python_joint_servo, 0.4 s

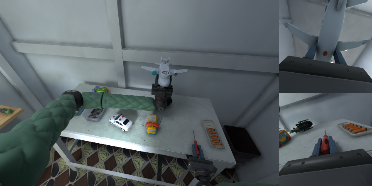R joints 50 61 -117 132 -61 -92 -66, 504 -265 23, 100 -2 0, -2 -100 0, 22. L joints 66 27 -92 106 -114 -96 100, 650 -29 397, 0 0 100, 0 100 0, 51. Torso joints 665. Base. Head 9 39. Camera 146 11 684, 76 13 -64, 16 -99 0
right.servo_j([0.870, 1.065, -2.035, 2.309, -1.064, -1.611, -1.146])
right.gripper.move(0.022)
left.servo_j([1.157, 0.471, -1.602, 1.845, -1.995, -1.683, 1.738])
left.gripper.move(0.051)
torso.move(0.665)
base.move(0.000, 0.000, 0.000)
head.move(0.164, 0.681)

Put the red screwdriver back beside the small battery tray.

right.servo_j([0.862, 1.058, -2.034, 2.291, -1.075, -1.613, -1.132])
right.gripper.move(0.000)
left.gripper.move(0.041)
